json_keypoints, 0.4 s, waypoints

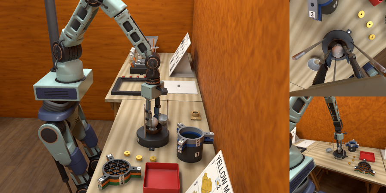R 451 -148 105, 0 0 -100, -59 -81 0, 43. Base. Camera 505 -1315 718, -7 92 -39, 100 7 -1
{"arm": {"points": [450.3, -147.8, 225.5, 469.5, -122.4, 105.6, 432.4, -173.4, 105.4]}, "base": [0.0, 0.0, 0.000]}

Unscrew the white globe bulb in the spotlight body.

{"arm": {"points": [451.9, -147.3, 226.5, 443.5, -119.8, 106.5, 460.1, -174.9, 106.5]}}
